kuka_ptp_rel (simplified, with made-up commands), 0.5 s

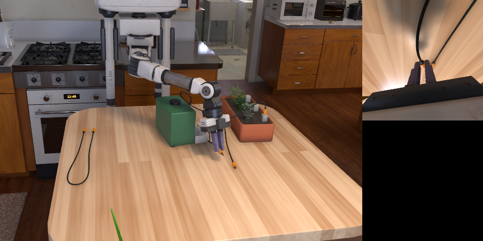R joints 11 97 -99 59 -88 67 25, 941 234 58, 32 14 -94, -40 92 0, 12. Torso joints 678. Base. Camera 2189 -178 737, -90 19 -40, 19 98 4

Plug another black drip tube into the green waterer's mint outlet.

PTP_REL {A1 -4.61, A2 1.54, A3 2.36, A4 -9.42, A5 8.07, A6 16.64, A7 -27.89}
GRIP(0.3)
